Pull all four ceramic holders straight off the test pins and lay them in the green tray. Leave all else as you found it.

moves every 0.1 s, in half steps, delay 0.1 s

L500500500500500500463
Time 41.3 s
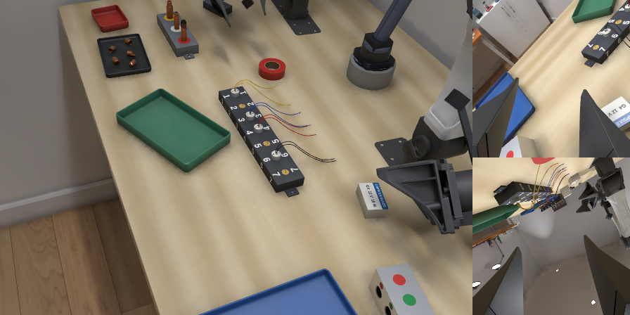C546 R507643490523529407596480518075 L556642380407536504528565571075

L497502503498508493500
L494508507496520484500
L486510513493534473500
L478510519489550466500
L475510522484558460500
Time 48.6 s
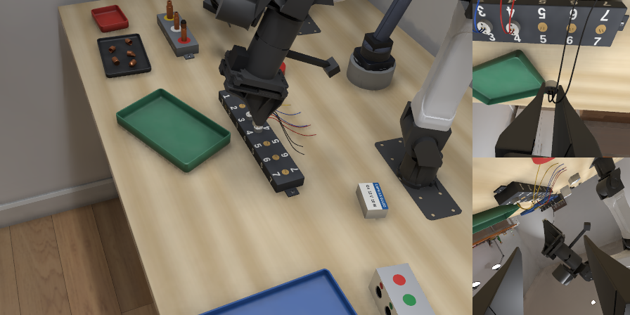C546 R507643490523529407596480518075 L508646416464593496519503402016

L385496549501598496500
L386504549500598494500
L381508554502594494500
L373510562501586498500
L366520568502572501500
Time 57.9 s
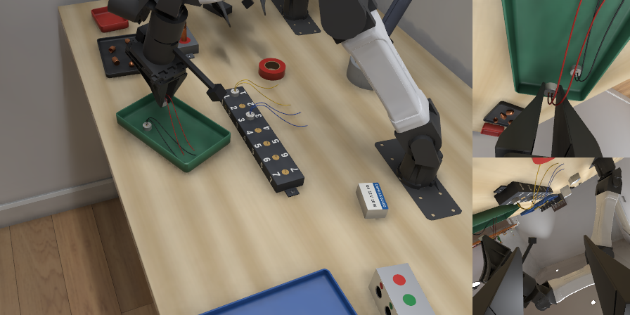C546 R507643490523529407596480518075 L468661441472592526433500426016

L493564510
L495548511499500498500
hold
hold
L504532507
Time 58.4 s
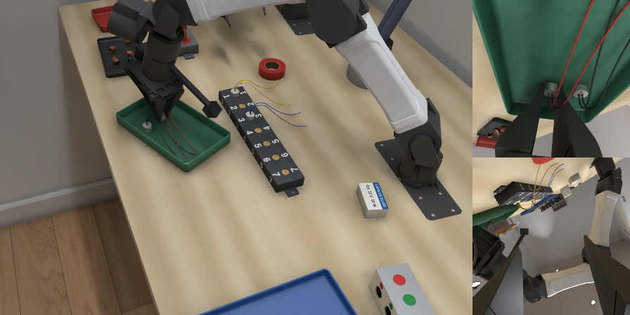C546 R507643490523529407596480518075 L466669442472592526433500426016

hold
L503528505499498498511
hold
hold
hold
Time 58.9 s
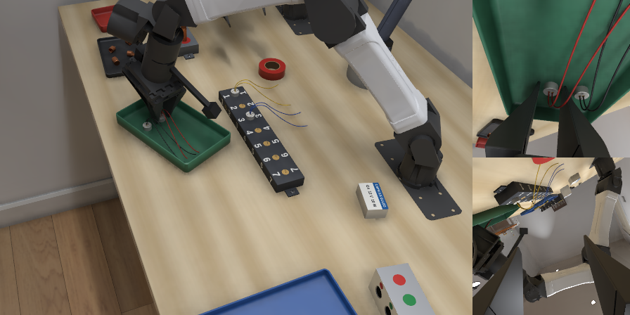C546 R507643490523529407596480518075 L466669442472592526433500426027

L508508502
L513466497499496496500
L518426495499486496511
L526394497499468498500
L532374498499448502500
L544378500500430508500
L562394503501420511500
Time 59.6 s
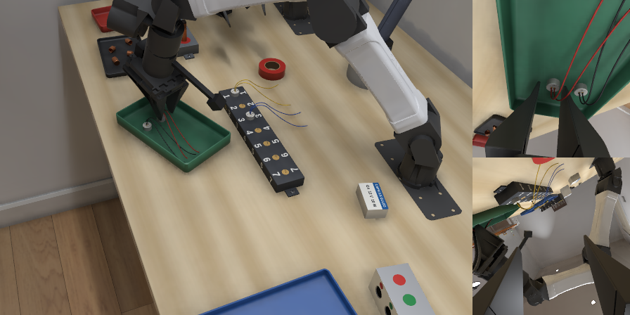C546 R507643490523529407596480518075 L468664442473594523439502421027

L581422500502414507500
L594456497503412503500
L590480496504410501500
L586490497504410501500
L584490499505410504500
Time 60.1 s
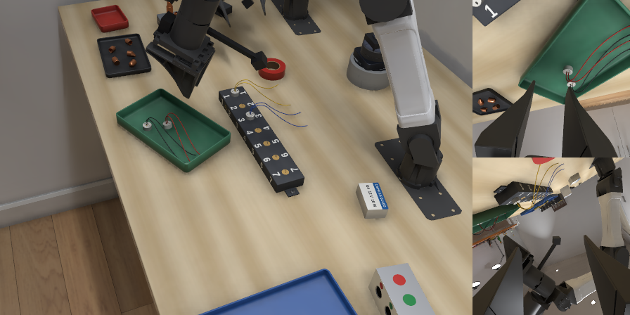C546 R507643490523529407596480518075 L483651442465593511476502403038

L581490502506410508500
L584494505506412508500
L581504506506418510500
L571518505506426510500
L557530504506440510500
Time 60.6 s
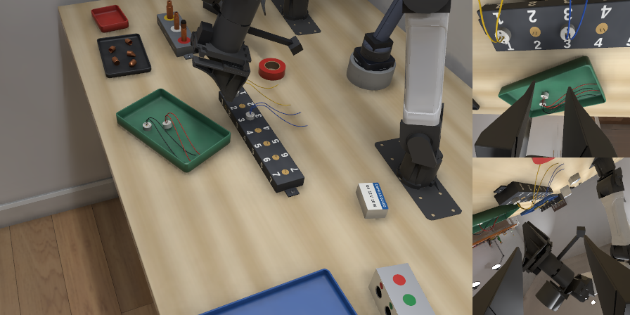C546 R507643490523529407596480518075 L500652442466594496520503402038

L537540500504458509500
L523546498502474507500
L513548497499486502500
L507540498498494499500
L500526500
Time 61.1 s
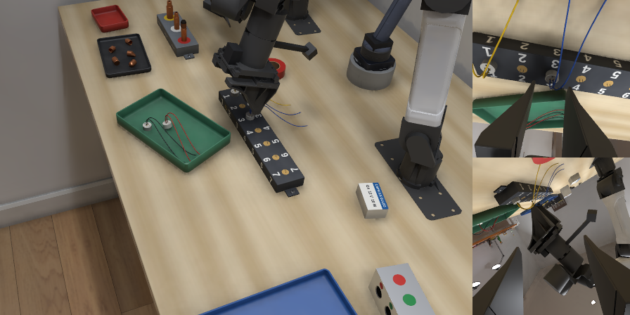C546 R507643490523529407596480518075 L510661441470595489542503409038

hold
hold
hold
L499522498495500503493
L495528496495502505500
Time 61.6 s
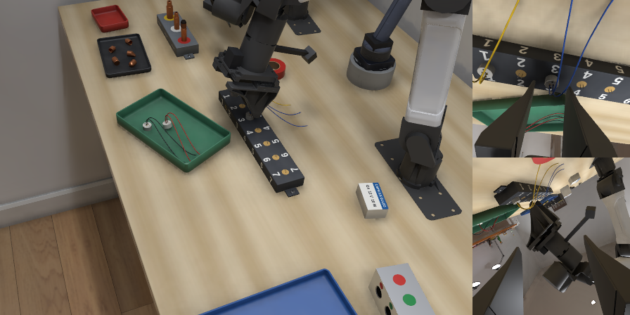C546 R507643490523529407596480518075 L510662441469595490542504409038

L497532495494500507500
L501532496495500505500
hold
hold
hold
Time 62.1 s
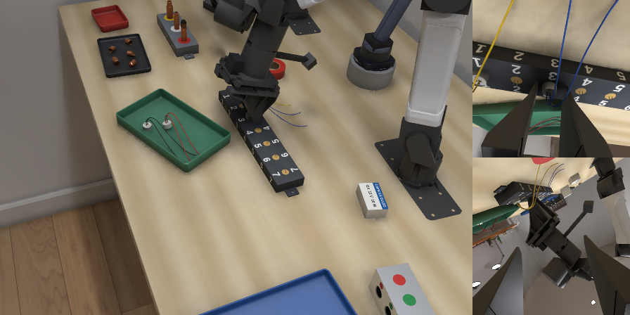C546 R507643490523529407596480518075 L510665441468594489542504409031

L498512499497500503479
hold
L501512498
hold
L501508498
L502492501499500502500
L503472503
L504464501501500502500
L504456501
L504450499
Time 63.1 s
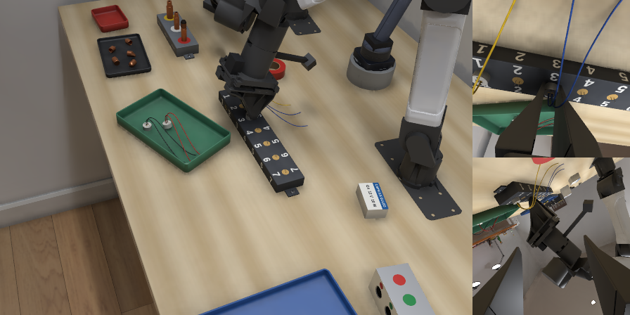C546 R507643490523529407596480518075 L510665441467594489542504409016

L504442499
L502432501
L498424501503500505500
L498434501
hold
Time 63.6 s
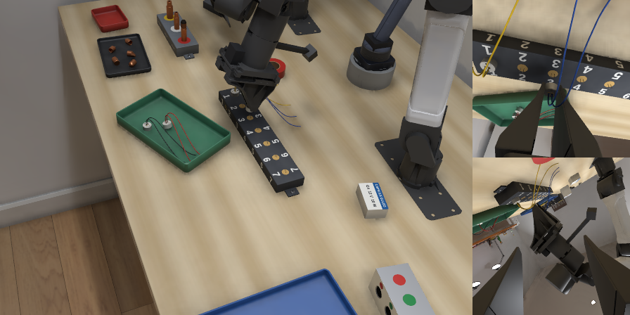C546 R507643490523529407596480518075 L509659441466593490542505409016

hold
L506482500
hold
hold
hold
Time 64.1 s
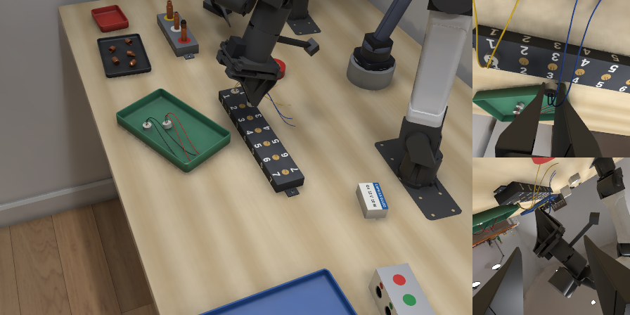C546 R507643490523529407596480518075 L510657441467594489542504409016

L496458499502514501500
L491438495501530498500
L461428491501554498500
L428430490501576498500
L402448481499588502500
L390476477496594501500
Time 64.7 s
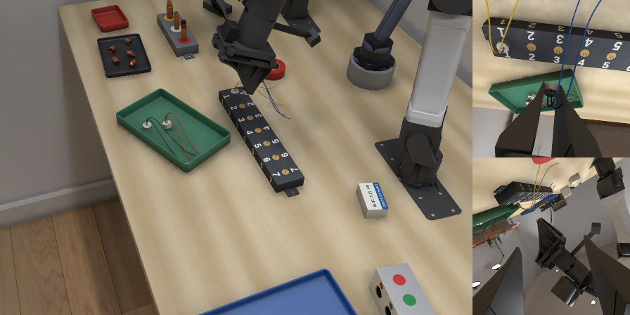C546 R507643490523529407596480518075 L505648441464593495529506404016

L397500475495598496500
L407510476495600495500
L405508482498600493500
L405508490500598494500
L394512514501596498500
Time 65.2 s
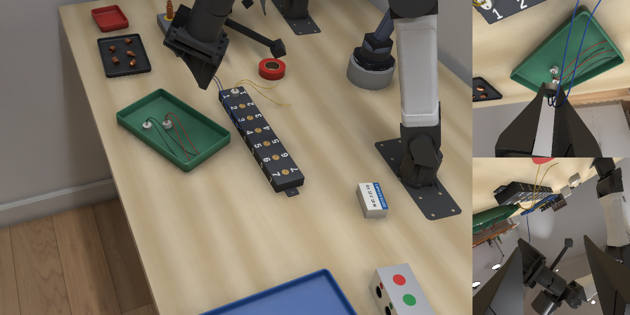C546 R507643490523529407596480518075 L485645436463592510482503402016

L388526535502588501500
L395568549501566502500
L412612554501540502500
L445642541499520498500
L464648533499506496500
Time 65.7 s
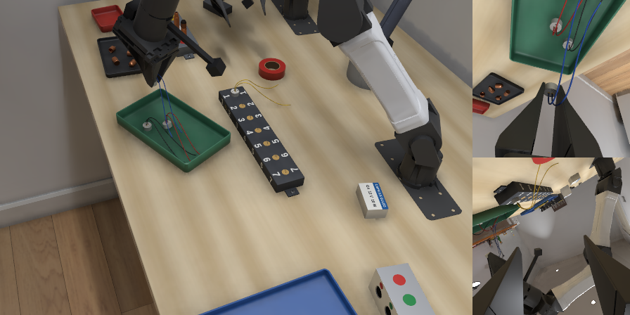C546 R507643490523529407596480518075 L463648440465591524444500417016

L473626530499504498500
L481604522498502499500
L487578517498502499500
L494560513499500498500
L497546510
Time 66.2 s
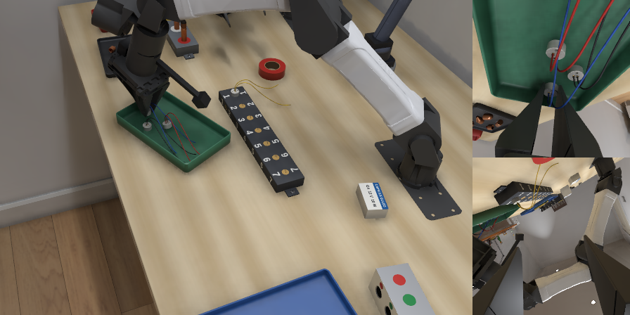C546 R507643490523529407596480518075 L459668444469592524442501419016

hold
hold
hold
L504532507497500495511
hold
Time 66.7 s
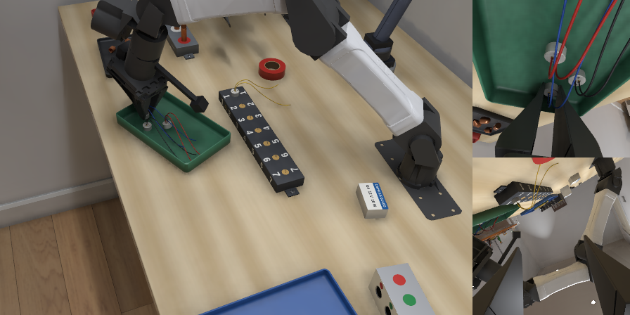C546 R507643490523529407596480518075 L458669444468592524442501419016

hold
hold
L505522505
L506482500499496496500
L512434495499490496511
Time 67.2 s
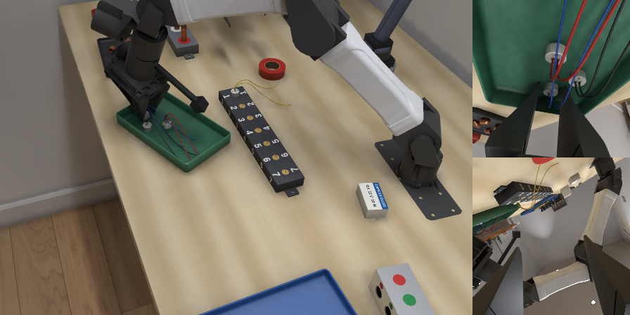C546 R507643490523529407596480518075 L458669444468592524441501419027

L519396499499472498500
L527372506499452502500
L551386518501432504500
L578406532503418505500
L597426540505410505500
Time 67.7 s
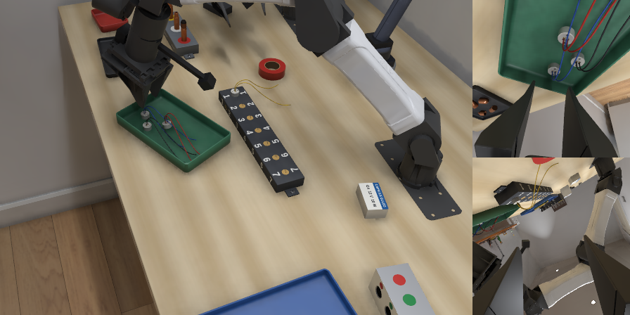C546 R507643490523529407596480518075 L461658444466592518456501410038

L604448544505406505500
L597470540507404506500
L597484533507402506500
L605492527505402504500
L609496526504406501500
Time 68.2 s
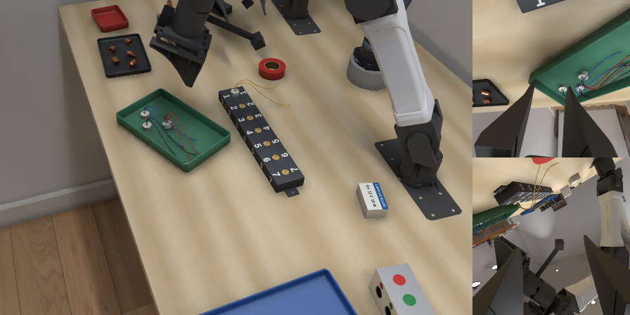C546 R507643490523529407596480518075 L482652452464593503500503400038

L597502533507414506500
L578512539509426511500
L562528530
L542540522504464509500
L521546512500480506500
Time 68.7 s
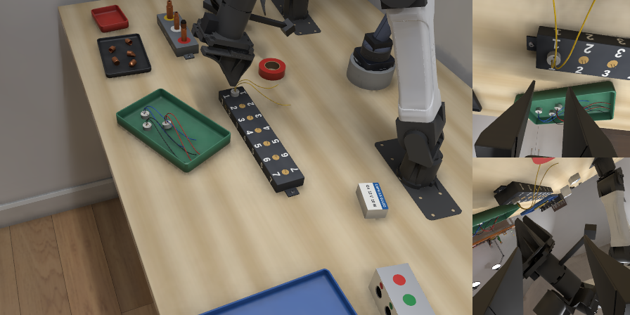C546 R507643490523529407596480518075 L500656458467594491537504407038

L509544505499488504500
L501532502499494504500
hold
hold
hold
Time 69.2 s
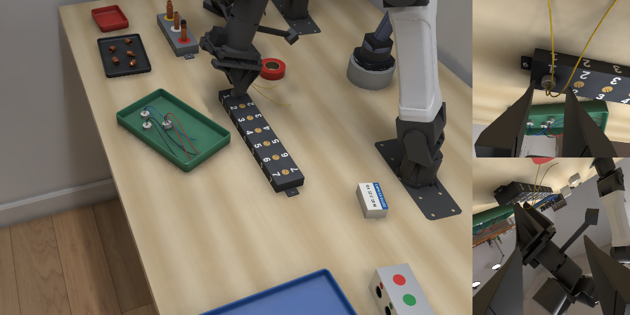C546 R507643490523529407596480518075 L503662459468594489542504409038

L495518503496498505493
L493524502496496507500
L498528501496498507500
L501528502
L501524502
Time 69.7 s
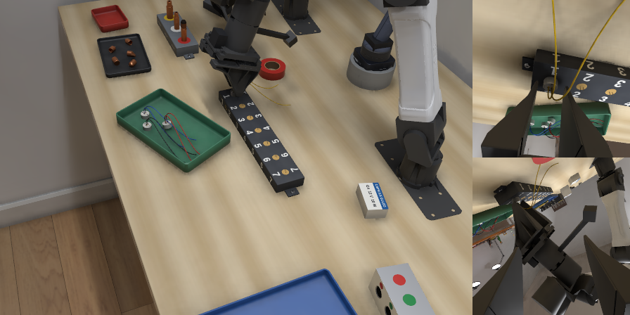C546 R507643490523529407596480518075 L502664459466594489543505410031

hold
hold
L498512501497498503479
hold
hold
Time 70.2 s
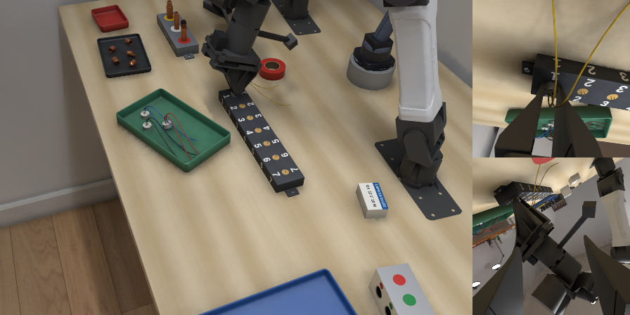C546 R507643490523529407596480518075 L502665459465593489542505410016

hold
L500508500
L500490500499500502490
L502470501
L502462501501502502500
L502456499
L505448497
L507440498499502502500
L504428499501502502500
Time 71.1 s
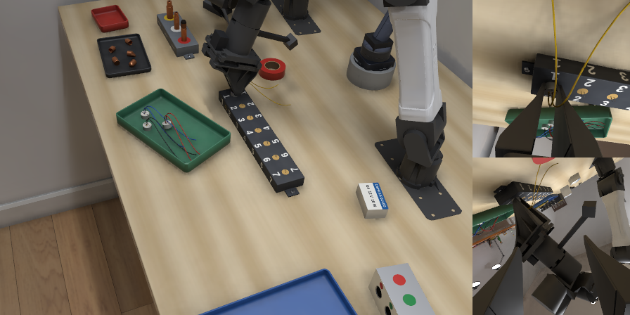C546 R507643490523529407596480518075 L502664459466593489542505410016

L499418502
L499422502503500505500
L502440501
hold
hold
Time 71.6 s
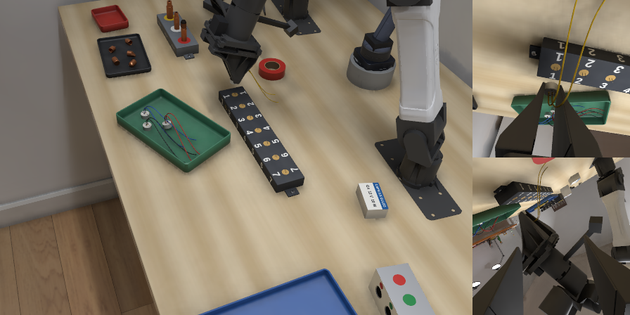C546 R507643490523529407596480518075 L501656460464593490542506410016

hold
hold
hold
L497456495501516502500
L491436487502532501500
L474416476501556502500
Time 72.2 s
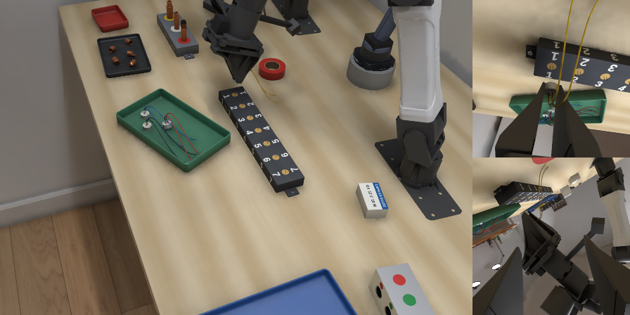C546 R507643490523529407596480518075 L503656459466593489542504409016

L452406470505576505500
L430422460504588509500
L417448454502596509500
L418470452500600508500
L420488453498602508500
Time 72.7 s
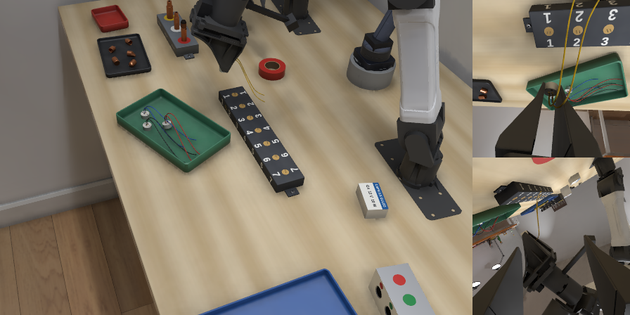C546 R507643490523529407596480518075 L495646453463593500512505401016

L429506451498602501500
L442516448497602495500
L443516453498600493500
L439512464498598493500
L435514496499596498500
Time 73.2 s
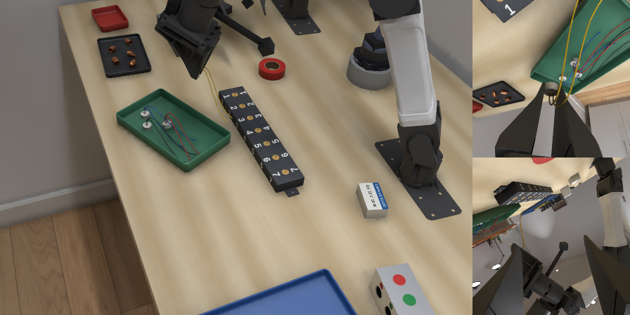C546 R507643490523529407596480518075 L482644443465592517463503407016

L429526532501590502500
L432572556501574502500
L439618562503552503500
L458646555501528498500
L470648548499512498500
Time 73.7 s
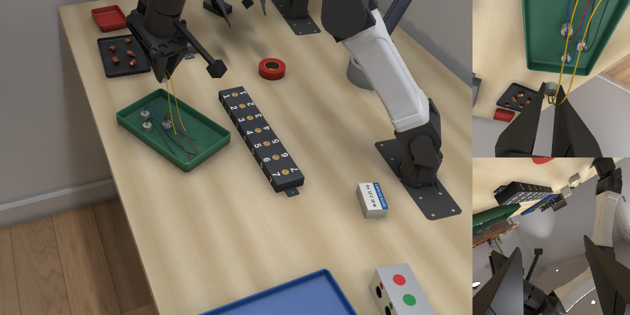C546 R507643490523529407596480518075 L468649444471591529428500431016

L481628538499504498500
L488602528498500499500
L493574519498498499500
L497554512498498499500
hold
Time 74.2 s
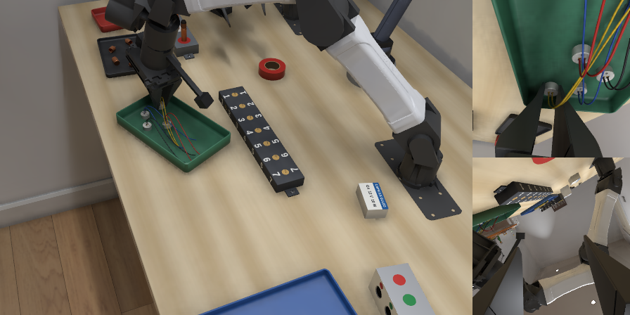C546 R507643490523529407596480518075 L465668450476592530424501435016

hold
hold
L505532504497498495500
hold
hold
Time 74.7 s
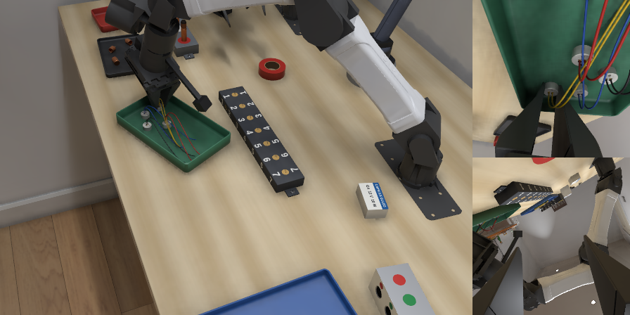C546 R507643490523529407596480518075 L464669450474592530424500434016

hold
hold
hold
hold
hold
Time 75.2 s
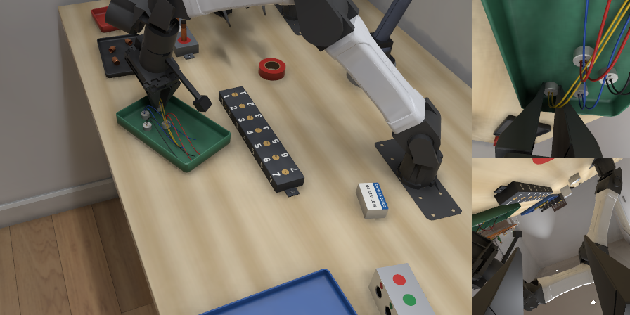C546 R507643490523529407596480518075 L464669450474592530425500434016

hold
L507532504497498495511
hold
hold
L508532502
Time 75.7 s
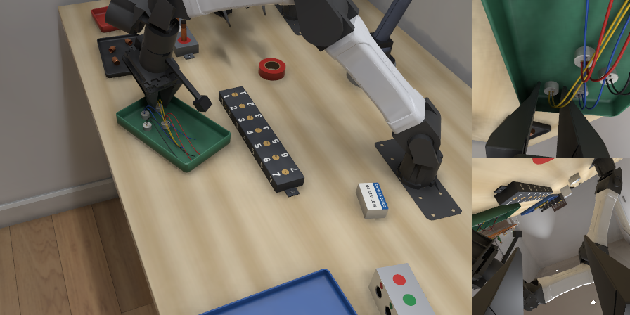C546 R507643490523529407596480518075 L464669451474592530425500434027

L511510499
L516470494495500495500
L522430489495502495511
L526394489493502496500
L533372484
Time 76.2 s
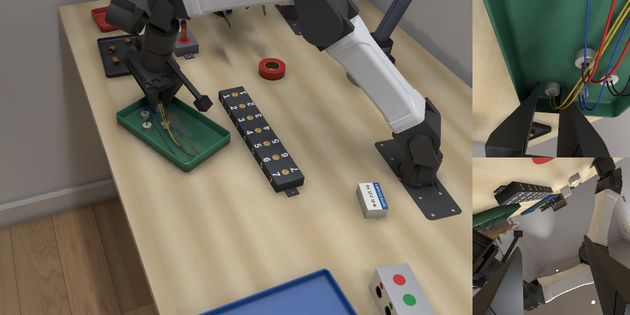C546 R507643490523529407596480518075 L465669450476592530425501434029

L552372477494502500500
L578384468493502502500
L587396462494502507500
L594418462495502509500
L589444463496502505500
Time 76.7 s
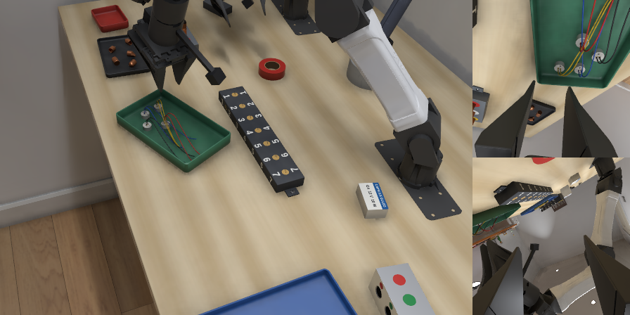C546 R507643490523529407596480518075 L472651447476593528425500434038

L566466471
hold
hold
hold
L495490496
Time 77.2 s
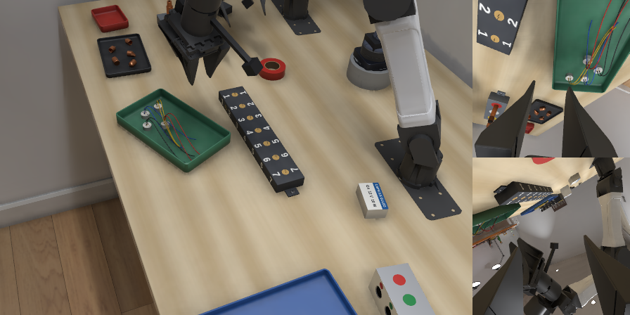C546 R507643490523529407596480518075 L485646442477593527425501434038

hold
hold
hold
hold
hold
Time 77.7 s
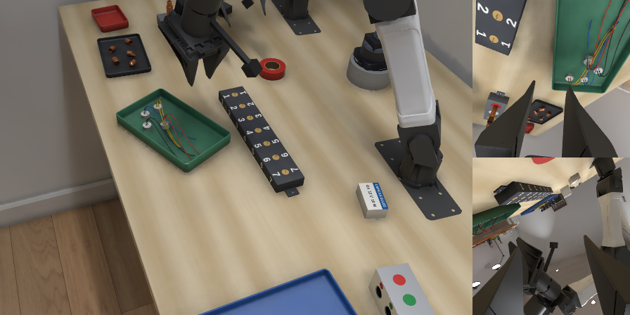C546 R507643490523529407596480518075 L485646442476593527425500434038

hold
hold
hold
hold
hold
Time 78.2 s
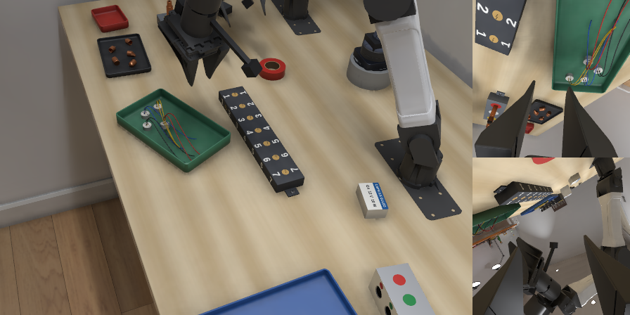C546 R507643490523529407596480518075 L485646442476593527425500434038

hold
hold
hold
hold
hold
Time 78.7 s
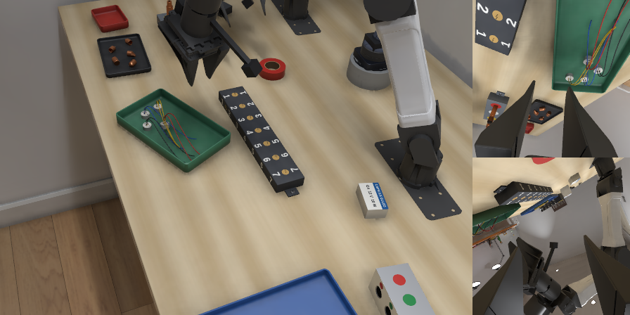C546 R507643490523529407596480518075 L485646442476593527425500434038

done
